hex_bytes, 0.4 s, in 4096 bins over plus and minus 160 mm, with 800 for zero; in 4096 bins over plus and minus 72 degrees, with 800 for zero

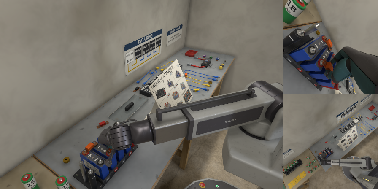R -126 630 547, 22 90 37, -85 -2 53, 0, tips 14 34 122, 16 65 123, 7 33 70, -8 29 64, -17 31 56. Base. Camera 762, 0 55 83, 100 0 0

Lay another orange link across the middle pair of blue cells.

8217FB853800800800FFF7FD80C7F5800800800800800800800800800800800800800800800
